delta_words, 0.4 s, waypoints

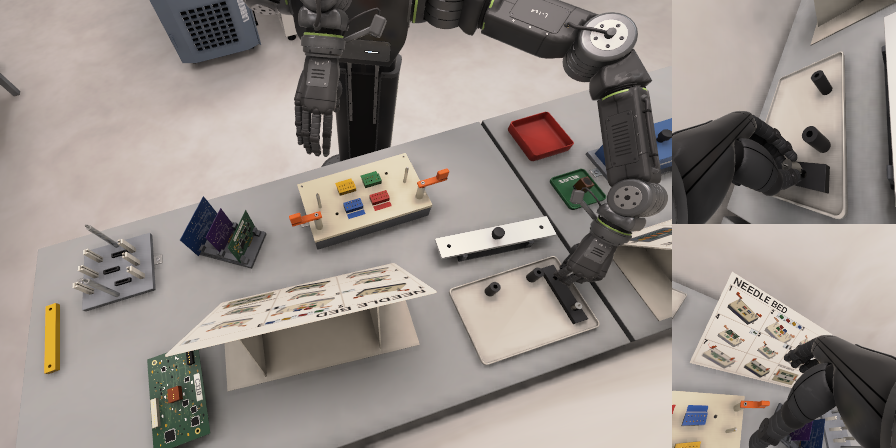R -41 451 421, 0 100 0, -22 0 -98, 81, tips 13 -10 103, 18 89 104, 3 90 105, -11 90 102, -24 88 86. L 441 740 252, 0 100 0, 55 0 84, 7, tips 13 -27 105, 20 -47 105, 5 -47 106, -9 -34 51, -17 -33 46. Base. Camera 794, -6 89 46, 100 7 0

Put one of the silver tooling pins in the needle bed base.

R right 0 tipaway 0 L left 74 up 37 away 24 ccw 1 close 7t501487496i499505498m500506497r500499497l500500498 B500500500
